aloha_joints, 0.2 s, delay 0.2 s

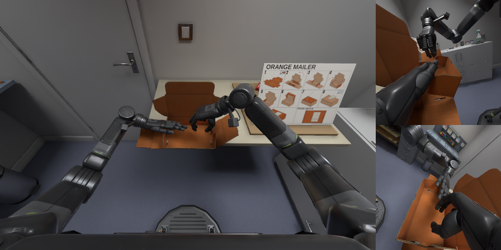R joints 47 30 -42 105 73 -80 -24, 432 -60 985, 2 5 -100, 22 97 5, 34, tips 16 26 123, 23 74 125, 6 75 124, -10 40 65, -21 39 59. L joints 35 23 -26 70 101 -90 -56, 427 97 900, -39 -47 -79, -20 88 -43, 30, tips 56 -104 74, 27 -144 97, 4 -154 102, -17 -142 101, -40 -123 85. Torso joints 356. Base. Camera 71 1 1444, 64 0 -77, 0 -100 0
[0.605, 0.405, -0.455, 1.223, 1.756, -1.562, -0.986, 0.31, 0.056, -0.104, 0.074, 0.027, -0.144, 0.097, 0.004, -0.154, 0.102, -0.017, -0.142, 0.101, -0.040, -0.123, 0.085, 0.821, 0.532, -0.739, 1.831, 1.281, -1.397, -0.427, 0.35, 0.016, 0.026, 0.123, 0.023, 0.074, 0.125, 0.006, 0.075, 0.124, -0.010, 0.040, 0.065, -0.021, 0.039, 0.059, 0.356, 0.000, 0.000, 0.000]

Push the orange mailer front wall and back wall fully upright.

[0.613, 0.397, -0.463, 1.188, 1.759, -1.576, -0.978, 0.30, 0.056, -0.104, 0.074, 0.027, -0.143, 0.097, 0.004, -0.153, 0.102, -0.017, -0.145, 0.097, -0.040, -0.123, 0.085, 0.605, 0.678, -0.649, 2.095, 1.430, -1.302, -0.534, 0.43, 0.015, 0.019, 0.124, 0.024, 0.075, 0.125, 0.006, 0.076, 0.125, -0.010, 0.040, 0.066, -0.021, 0.040, 0.060, 0.356, 0.000, 0.000, 0.000]
